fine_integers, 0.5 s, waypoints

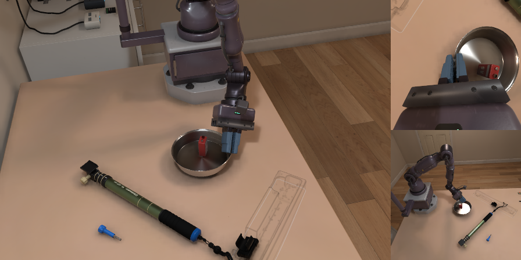R 357 -3 39, 65 -28 -71, -7 -95 31, 7. Camera 1048 -197 730, -74 12 -66, 20 98 -4
35687,-299,3880,26377,584,9967,705

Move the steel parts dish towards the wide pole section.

35692,-334,3886,26385,578,9968,5004
